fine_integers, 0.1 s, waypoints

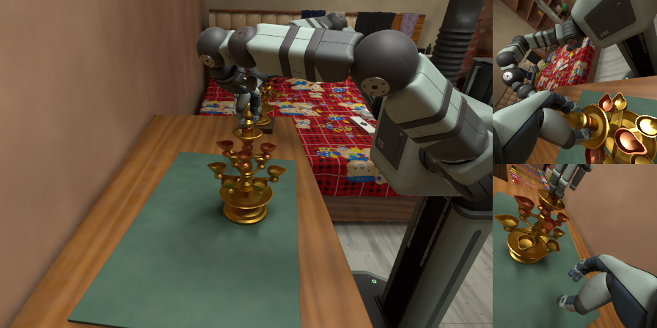R 482 -178 208, -9 12 -99, 84 55 -1, 35, tips 13 16 104, 20 63 105, 5 63 105, -8 34 55. L 491 16 273, 1 0 -100, 58 82 0, 23, tips 13 -20 104, 20 -57 106, 5 -54 105, -9 -35 48. Base. Camera 508 693 547, -2 -87 -50, -100 1 2
48155,-17815,20777,-14258,-26417,-916,3489,1293,1562,10440,1993,6286,10520,522,6335,10549,-819,3384,5502,49138,1603,27277,9502,29870,41,2283,1290,-1971,10423,1958,-5676,10559,466,-5351,10534,-880,-3528,4772,0,0,0

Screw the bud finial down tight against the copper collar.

48161,-17784,20776,-14220,-26330,-958,3619,1331,1549,10447,1991,6244,10518,526,6329,10552,-817,3384,5513,49026,1679,27333,42,31381,27,3571,1290,-1360,10423,1970,-6385,10548,458,-6342,10489,-880,-3477,5074,-36,-12,-4
